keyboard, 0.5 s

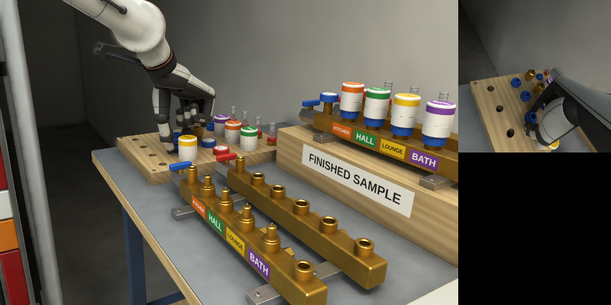R -110 292 865, -1 100 0, 50 1 87, 15, tips 22 40 176, 22 91 177, 9 61 97, -14 57 86, -30 57 78. Base. Camera 1202, 1 34 94, 100 -2 0

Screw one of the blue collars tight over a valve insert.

> d2 r34 s5 q1 x14 middle 0 1 -5 ring 0 1 -4 little -1 2 -5
